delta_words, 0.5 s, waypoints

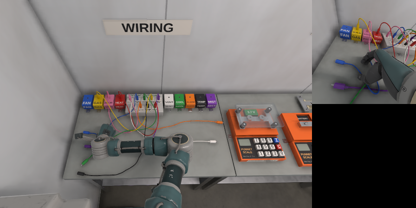R -277 885 377, -39 91 12, 27 -2 96, 38, tips 15 20 124, 24 72 126, 6 74 125, -10 41 63, -21 39 59. Base. Camera 910, 1 84 54, 100 -1 0

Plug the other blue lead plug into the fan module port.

R right 0 open 2t500498500i500502500m500501500r500499504l500500501 B500500500
